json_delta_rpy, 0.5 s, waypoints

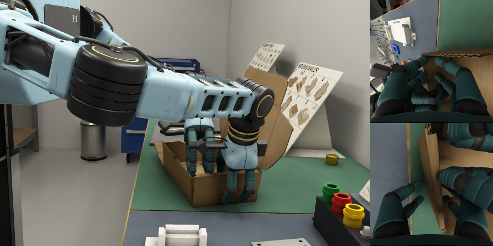R 499 -57 35, -8 31 -95, -24 91 33, 35, tips 18 -25 130, 19 26 131, -19 31 132, -19 -25 131. L 431 -56 73, 13 -68 -72, -10 71 -69, 11, tips 19 14 131, 19 -14 131, -19 -16 132, -19 14 131. Base. Camera 458 -860 357, -8 97 -22, 99 9 4

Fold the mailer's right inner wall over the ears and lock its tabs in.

{"right": {"position": {"x": 1.7, "y": -0.9, "z": -0.7}, "rotation": {"roll": 0.0, "pitch": 0.1, "yaw": 0.0}, "grip": 0.31, "thumb": {"thumb_x": 0.0, "thumb_y": 0.1, "thumb_z": 0.0}, "index": {"index_x": 0.0, "index_y": -1.2, "index_z": -0.1}, "middle": {"middle_x": 0.0, "middle_y": -7.8, "middle_z": -1.5}, "ring": {"ring_x": 0.0, "ring_y": -0.4, "ring_z": 0.1}}, "left": {"position": {"x": 1.6, "y": -4.9, "z": 30.1}, "rotation": {"roll": 1.9, "pitch": 1.4, "yaw": 0.0}, "thumb": {"thumb_x": 0.1, "thumb_y": 0.4, "thumb_z": -0.1}, "index": {"index_x": 0.0, "index_y": 1.4, "index_z": -0.6}, "middle": {"middle_x": 0.0, "middle_y": 14.3, "middle_z": -5.4}, "ring": {"ring_x": 0.0, "ring_y": -0.1, "ring_z": -0.5}}, "base": {"forward": -0.3, "left": -0.1, "turn_left": 0.0}}
